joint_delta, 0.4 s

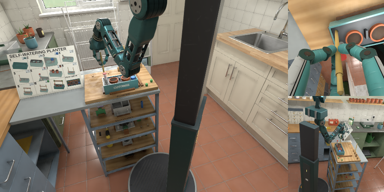R joints 24 21 118 13 -100 167, 475 -145 213, 0 0 -100, -100 6 0, 4, tips 0 -8 152, 11 7 152, -9 5 151. Torso joints 842. Base. Camera -188 588 661, 36 -71 -61, -90 -43 -4

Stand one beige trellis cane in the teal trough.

R498464467497568486496t500511494i484491490m515493491 B500500500
